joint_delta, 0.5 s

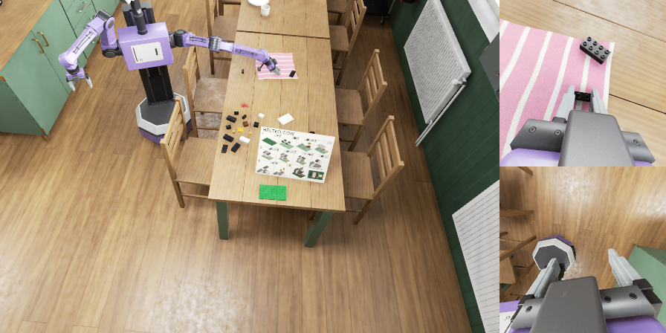R joints 164 -14 -43 105 48 -87 -22, 399 -431 959, 0 0 -100, 0 -100 0, 94. L joints 109 43 -62 47 61 -36 7, 364 912 775, 13 65 -75, 98 -19 0, 30. Torso joints 551. Base. Camera 2152 92 2431, -52 19 -84, 28 96 4

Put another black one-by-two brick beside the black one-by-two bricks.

R499500500500500501500500 L645411500664536542280490 B500500500
